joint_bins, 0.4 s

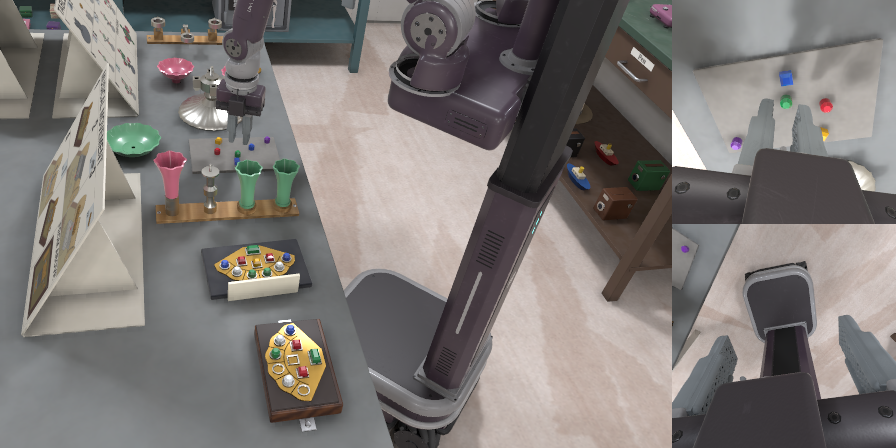R joints -23 7 15 120 0 38 23, 343 -69 334, 0 0 -100, 0 -100 0, 94. L joints 7 45 39 82 -2 14 110, 430 235 72, -1 1 -100, 90 43 0, 20. Torso joints 784. Base. Camera -296 1208 906, 32 -68 -66, -84 -52 13

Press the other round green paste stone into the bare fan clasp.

128 128 128 128 128 128 128 255 125 148 126 112 128 127 130 54 128 128 128 128
